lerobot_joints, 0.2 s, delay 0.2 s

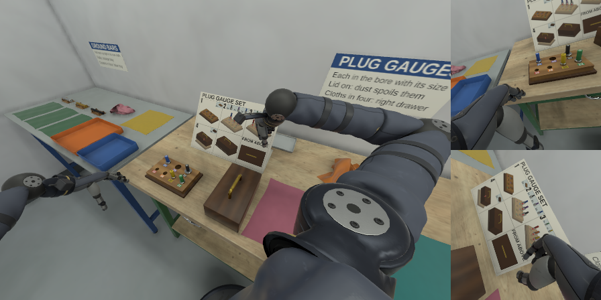R joints 80 101 -67 136 63 -93 65, 361 -461 1099, -9 -14 -99, 82 -58 1, 14, tips 15 26 124, 15 68 125, 7 43 74, -10 40 66, -22 39 59. L joints 69 24 -71 61 99 -59 -20, 637 48 944, -24 -23 -94, -62 78 -3, 96, tips 15 12 123, 21 -106 124, 4 -106 125, -13 -107 122, -28 -104 102. Torso joints 732. Base. Head -41 41. Camera 113 -56 1452, 56 -50 -66, -66 -75 0
{"right_j1.pos": 80.0, "right_j2.pos": 101.0, "right_j3.pos": -67.0, "right_j4.pos": 136.5, "right_j5.pos": 62.7, "right_j6.pos": -92.6, "right_j7.pos": 65.1, "right_grip.pos": 15, "right_thumb_x.pos": 14.6, "right_thumb_y.pos": 25.9, "right_thumb_z.pos": 124.5, "right_index_x.pos": 14.9, "right_index_y.pos": 67.7, "right_index_z.pos": 125.2, "right_middle_x.pos": 6.6, "right_middle_y.pos": 43.0, "right_middle_z.pos": 74.1, "right_ring_x.pos": -9.7, "right_ring_y.pos": 39.8, "right_ring_z.pos": 65.6, "right_little_x.pos": -21.6, "right_little_y.pos": 38.8, "right_little_z.pos": 59.2, "left_j1.pos": 69.4, "left_j2.pos": 23.6, "left_j3.pos": -70.8, "left_j4.pos": 60.6, "left_j5.pos": 99.4, "left_j6.pos": -58.6, "left_j7.pos": -20.2, "left_grip.pos": 100, "left_thumb_x.pos": 15.1, "left_thumb_y.pos": 12.0, "left_thumb_z.pos": 123.1, "left_index_x.pos": 21.1, "left_index_y.pos": -105.7, "left_index_z.pos": 124.2, "left_middle_x.pos": 4.0, "left_middle_y.pos": -106.2, "left_middle_z.pos": 125.3, "left_ring_x.pos": -12.5, "left_ring_y.pos": -106.9, "left_ring_z.pos": 121.5, "left_little_x.pos": -28.1, "left_little_y.pos": -104.4, "left_little_z.pos": 102.2, "t1.pos": 732.5, "forward.pos": 0.0, "left.pos": 0.0, "turn_left.pos": 0.0, "pan.pos": -41.3, "tilt.pos": 41.4}

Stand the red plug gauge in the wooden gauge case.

{"right_j1.pos": 83.3, "right_j2.pos": 120.1, "right_j3.pos": -74.4, "right_j4.pos": 134.9, "right_j5.pos": 66.0, "right_j6.pos": -75.7, "right_j7.pos": 46.6, "right_grip.pos": 14, "right_thumb_x.pos": 14.7, "right_thumb_y.pos": 26.0, "right_thumb_z.pos": 124.5, "right_index_x.pos": 14.5, "right_index_y.pos": 67.1, "right_index_z.pos": 125.9, "right_middle_x.pos": 6.3, "right_middle_y.pos": 43.1, "right_middle_z.pos": 74.0, "right_ring_x.pos": -9.8, "right_ring_y.pos": 39.8, "right_ring_z.pos": 65.7, "right_little_x.pos": -21.4, "right_little_y.pos": 38.8, "right_little_z.pos": 59.2, "left_j1.pos": 69.4, "left_j2.pos": 23.5, "left_j3.pos": -70.9, "left_j4.pos": 60.5, "left_j5.pos": 99.3, "left_j6.pos": -58.6, "left_j7.pos": -20.2, "left_grip.pos": 100, "left_thumb_x.pos": 15.1, "left_thumb_y.pos": 12.0, "left_thumb_z.pos": 123.1, "left_index_x.pos": 21.1, "left_index_y.pos": -105.7, "left_index_z.pos": 124.2, "left_middle_x.pos": 4.0, "left_middle_y.pos": -106.2, "left_middle_z.pos": 125.3, "left_ring_x.pos": -12.5, "left_ring_y.pos": -106.9, "left_ring_z.pos": 121.5, "left_little_x.pos": -28.1, "left_little_y.pos": -104.4, "left_little_z.pos": 102.2, "t1.pos": 732.6, "forward.pos": 0.1, "left.pos": 0.0, "turn_left.pos": 0.0, "pan.pos": -41.3, "tilt.pos": 41.4}
